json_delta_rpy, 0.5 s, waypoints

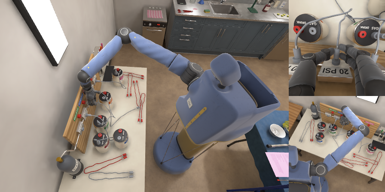R 815 -458 294, -3 1 -100, 29 96 0, 9, tips 0 -17 175, 15 12 178, -15 17 177. Base. Camera 657 349 1460, -21 -53 -82, -95 29 6

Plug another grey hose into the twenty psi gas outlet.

{"arm": {"position": {"x": 3.2, "y": -1.6, "z": -2.9}, "rotation": {"roll": -0.1, "pitch": -0.5, "yaw": -0.9}, "grip": 0.00, "thumb": {"thumb_x": 0.0, "thumb_y": 23.5, "thumb_z": -11.4}, "index": {"index_x": 0.0, "index_y": -18.5, "index_z": -8.6}, "middle": {"middle_x": 0.0, "middle_y": -18.6, "middle_z": -7.8}}, "base": {"forward": 0.2, "left": -0.1, "turn_left": 0.0}}
